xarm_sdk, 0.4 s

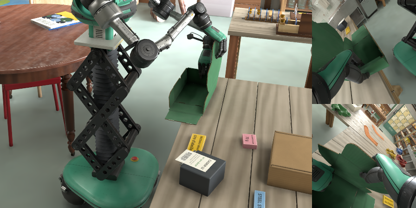R 493 -6 1012, 0 -2 -100, 100 -4 0, 0, tips 17 42 124, 23 54 125, 4 54 125, -12 53 121, -28 53 108. L 427 100 847, 0 -3 -100, 4 100 -3, 4, tips 15 -27 124, 18 -47 124, 6 -46 60, -10 -43 57, -22 -41 52. Base. Camera 608 -1784 1710, -18 86 -48, 97 23 3
right.set_servo_cartesian([493.2, -5.6, 1012.4, 179.9, 1.0, 88.0])
right.set_gripper_position(0)
right.move_thumb(16.8, 41.9, 123.5)
right.move_index(22.7, 54.3, 124.6)
right.move_middle(4.0, 53.9, 124.8)
right.move_ring(-11.8, 53.0, 120.5)
right.move_little(-27.5, 52.7, 108.2)
left.set_servo_cartesian([426.6, 100.3, 847.0, -178.5, 0.1, 177.8])
left.set_gripper_position(35)
left.move_thumb(15.2, -27.2, 124.4)
left.move_index(17.6, -46.7, 124.1)
left.move_middle(6.1, -45.7, 59.8)
left.move_ring(-10.0, -42.9, 56.9)
left.move_little(-21.7, -41.3, 51.5)
base.move(0.0, 0.0, 0.0)

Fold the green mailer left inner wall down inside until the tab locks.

right.set_servo_cartesian([494.8, -5.8, 1010.0, 180.3, 0.7, 87.9])
right.set_gripper_position(25)
right.move_thumb(16.9, 38.9, 123.9)
right.move_index(21.7, 57.7, 125.0)
right.move_middle(5.1, 56.5, 125.1)
right.move_ring(-11.9, 55.5, 120.8)
right.move_little(-27.5, 55.9, 108.2)
left.set_servo_cartesian([425.9, 105.6, 834.7, -178.5, -0.5, 177.9])
left.set_gripper_position(0)
left.move_thumb(16.2, -37.5, 121.9)
left.move_index(18.4, -41.7, 122.1)
left.move_middle(6.1, -44.9, 63.9)
left.move_ring(-10.1, -43.0, 56.9)
left.move_little(-21.2, -41.3, 51.3)
base.move(0.1, 0.0, 0.0)
